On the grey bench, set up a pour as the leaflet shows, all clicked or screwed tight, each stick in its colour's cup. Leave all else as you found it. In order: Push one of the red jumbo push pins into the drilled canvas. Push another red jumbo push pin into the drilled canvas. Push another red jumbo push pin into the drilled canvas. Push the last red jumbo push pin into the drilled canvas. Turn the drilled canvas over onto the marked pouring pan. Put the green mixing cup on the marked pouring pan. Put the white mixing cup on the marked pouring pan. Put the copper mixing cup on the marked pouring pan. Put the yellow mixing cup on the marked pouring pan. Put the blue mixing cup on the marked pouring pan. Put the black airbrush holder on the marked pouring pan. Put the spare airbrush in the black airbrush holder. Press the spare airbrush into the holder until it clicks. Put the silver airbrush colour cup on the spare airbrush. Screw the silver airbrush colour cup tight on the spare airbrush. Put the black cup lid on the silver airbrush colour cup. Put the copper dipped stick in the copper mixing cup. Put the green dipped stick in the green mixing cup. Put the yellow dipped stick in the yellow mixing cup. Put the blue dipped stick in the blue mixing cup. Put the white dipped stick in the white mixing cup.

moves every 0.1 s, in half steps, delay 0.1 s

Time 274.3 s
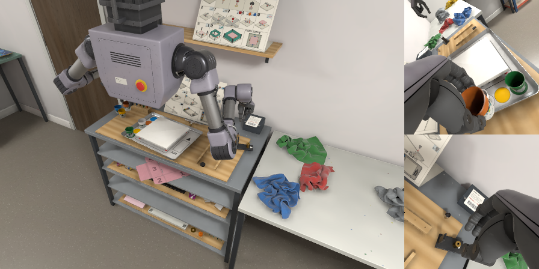C538 R562694536496600492538509592022t515529624i522565625m505565625r489540566l473538559e531672445 L393711595501600499408501539039t515481624i523427625m505428626r488457555l472460551e343650534

L601518532500466500500
L593536530500468500500
L564560520501478498500
L531576509502490501500
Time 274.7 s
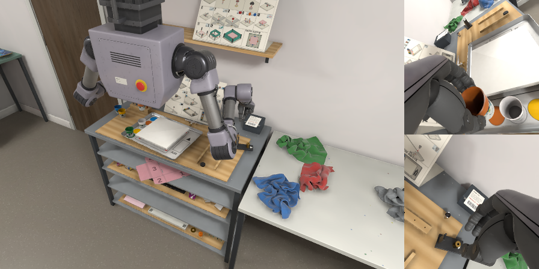C538 R563694536496600492538509592022t515529624i522565625m505565625r489540566l473538559e531672445 L413715601501600499401501516039t515481624i523427625m505428626r488457555l472460551e363666533

L508578502t502488498
L503566499
L498538499
hold
